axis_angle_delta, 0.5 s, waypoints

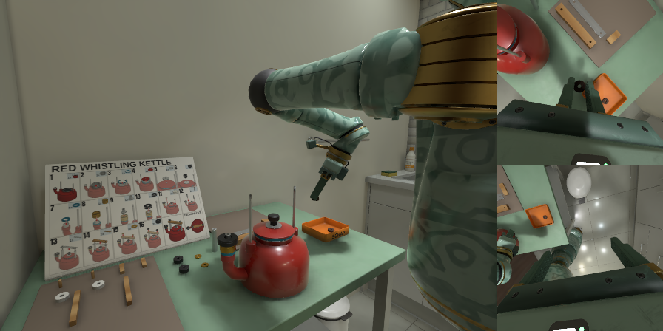R 381 -297 410, 3 0 -100, -1 -100 0, 110. L 411 35 164, 35 26 -90, 57 -82 -2, 21. Base. Camera -42 570 345, 83 -54 -13, -54 -84 0

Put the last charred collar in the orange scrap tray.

right position: 0.0 0.0 0.0
left position: 2.4 -7.6 -10.1; rotation: -0.02 0.00 -1.00 29.8; gripper: 1.7
